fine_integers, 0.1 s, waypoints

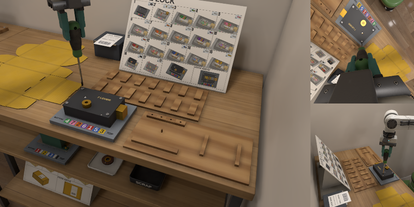R 689 175 1089, 0 0 -100, -86 51 0, 31. Base. Camera 155 -299 1368, 74 31 -60, 41 -91 4
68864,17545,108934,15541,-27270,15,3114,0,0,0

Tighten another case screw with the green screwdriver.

68799,17478,108956,25760,-17970,-1,2166,51,4,0
